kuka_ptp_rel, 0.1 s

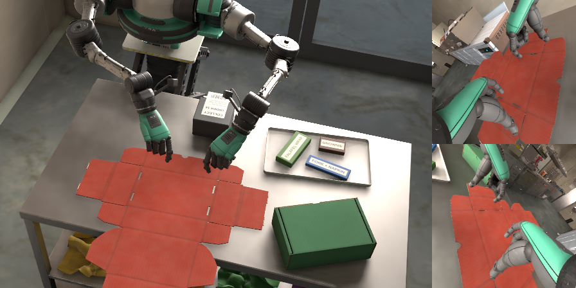R joints 98 -8 -75 50 70 -64 13, 609 192 97, 0 1 -100, 71 71 0, 54, tips 15 -3 124, 15 88 123, 6 44 75, -10 40 66, -21 38 60. L joints 91 64 -69 75 100 -69 -30, 611 376 99, 0 1 -100, -80 60 0, 53, tips 15 3 124, 15 -88 123, 6 -43 74, -10 -40 66, -21 -39 60. Torso joints 201. Base. Camera 1796 602 1474, -67 -14 -73, -25 97 5

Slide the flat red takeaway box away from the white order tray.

R: PTP_REL {A1 -0.05, A2 0.43, A3 -1.24, A4 0.41, A5 0.66, A6 0.89, A7 0.31}
R: GRIP(45.3)
L: PTP_REL {A1 -0.60, A2 0.10, A3 -0.17, A4 0.18, A5 0.04, A6 0.74, A7 -0.16}
L: GRIP(45.1)
